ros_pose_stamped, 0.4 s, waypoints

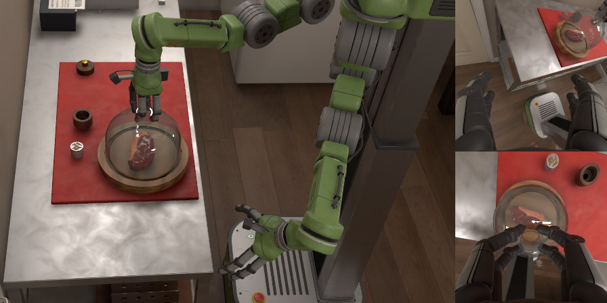R 534 37 191, 5 2 -100, 27 -96 0, 16, tips 20 -16 144, 18 16 144, -18 19 145, -18 -21 146. L 324 426 169, 52 -44 -73, -30 -90 33, 126, tips 18 74 147, 18 -74 147, -18 -74 147, -18 74 147. Base. Camera 545 1321 1414, -13 -68 -72, -99 8 10
right_pose: {position: {x: 0.5344, y: 0.0371, z: 0.1908}, orientation: {x: -0.991, y: -0.134, z: -0.027, w: 0.006}}
right_gripper: {position: 0.0162}
right_thumb: {thumb_x: 0.0196, thumb_y: -0.0164, thumb_z: 0.1442}
right_index: {index_x: 0.0184, index_y: 0.0158, index_z: 0.1445}
right_middle: {middle_x: -0.0184, middle_y: 0.0189, middle_z: 0.1453}
right_ring: {ring_x: -0.0184, ring_y: -0.0206, ring_z: 0.1455}
left_pose: {position: {x: 0.3242, y: 0.4265, z: 0.1692}, orientation: {x: 0.926, y: -0.092, z: 0.301, w: 0.209}}
left_gripper: {position: 0.1261}
left_thumb: {thumb_x: 0.0184, thumb_y: 0.0740, thumb_z: 0.1466}
left_index: {index_x: 0.0184, index_y: -0.0741, index_z: 0.1465}
left_middle: {middle_x: -0.0184, middle_y: -0.0741, middle_z: 0.1465}
left_ring: {ring_x: -0.0184, ring_y: 0.0741, ring_z: 0.1465}
base: {forward: 0.0000, left: 0.0000, turn_left: 0.000}

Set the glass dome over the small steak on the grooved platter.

right_pose: {position: {x: 0.5342, y: 0.0376, z: 0.1745}, orientation: {x: -0.991, y: -0.134, z: -0.025, w: 0.003}}
right_gripper: {position: 0.0012}
right_thumb: {thumb_x: 0.0180, thumb_y: 0.0009, thumb_z: 0.1359}
right_index: {index_x: 0.0214, index_y: -0.0103, index_z: 0.1323}
right_middle: {middle_x: -0.0164, middle_y: -0.0142, middle_z: 0.1281}
right_ring: {ring_x: -0.0154, ring_y: 0.0143, ring_z: 0.1265}
left_pose: {position: {x: 0.3237, y: 0.4258, z: 0.1697}, orientation: {x: 0.926, y: -0.092, z: 0.301, w: 0.208}}
base: {forward: 0.0001, left: 0.0002, turn_left: 0.000}
